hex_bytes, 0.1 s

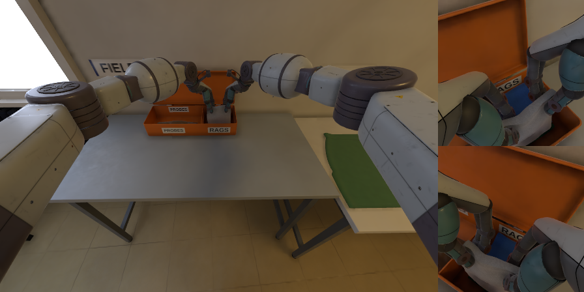R 40 477 771, -30 92 -26, -18 21 96, 0, tips 22 49 152, 29 69 153, 6 70 153. L -43 479 765, 30 92 -27, -17 -23 -96, 1, tips 22 -49 152, 30 -70 154, 5 -71 154. Base. Head 0 45. Camera 1447, 0 71 71, 100 0 0

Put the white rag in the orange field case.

7F981F80B7EF7FC7F7FFF8008008008008008008008008007FA7DF808800800800FFF800800800800800800800800800800800800800800
